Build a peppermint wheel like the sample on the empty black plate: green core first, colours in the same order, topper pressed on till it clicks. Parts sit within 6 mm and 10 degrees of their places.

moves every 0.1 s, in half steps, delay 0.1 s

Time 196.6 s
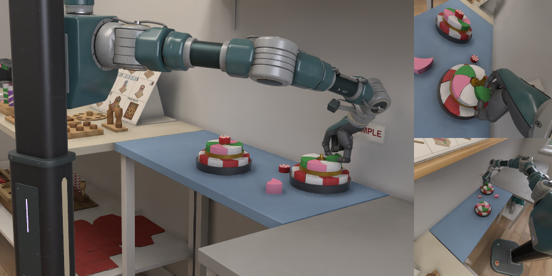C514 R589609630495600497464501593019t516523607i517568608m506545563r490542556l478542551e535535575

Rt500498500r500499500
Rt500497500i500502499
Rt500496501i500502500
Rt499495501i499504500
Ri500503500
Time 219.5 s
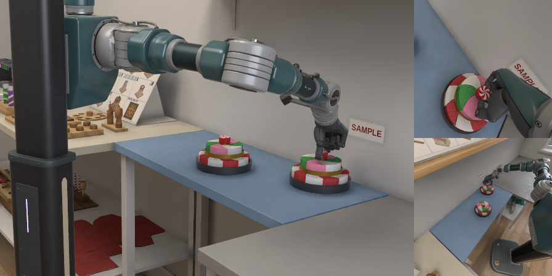C514 R581607631499600501550500587017t516524607i517568609m507544565r490542558l478541552e520535550

Rt500498500i500502500
Rt500497500i500502500
Rt499495500i499506499m500500501r500499501l500499501
Rt498490503i498510501m500499505r500498504l501498503
Rt498491505i498510505m500500506r500500504l500499502
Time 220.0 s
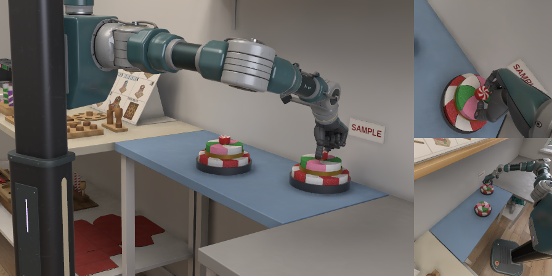C514 R581607631499600501550499587023t516520607i517572609m507544565r490543557l478541552e520535549

Rt499494504m500500506r500499503l501498503
R497498500t500498502m500500504r500500502l501498503
Rm500500503r500500502
Rt501500500r500500502
R497494500r500500502l500500501
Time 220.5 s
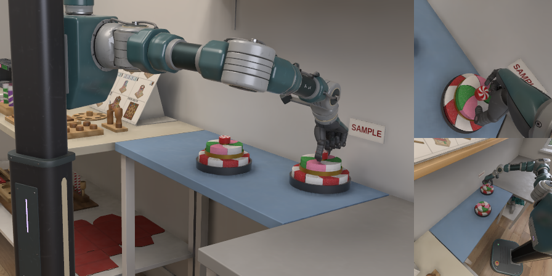C514 R581607631499600501550500587037t514511612i515582614m507544573r490541563l479538557e520535550

R497486500r500500502l500500501
R496470499r500500502
R493456496l500501501
R487438488r500499501
R482426478r500499501l500501501
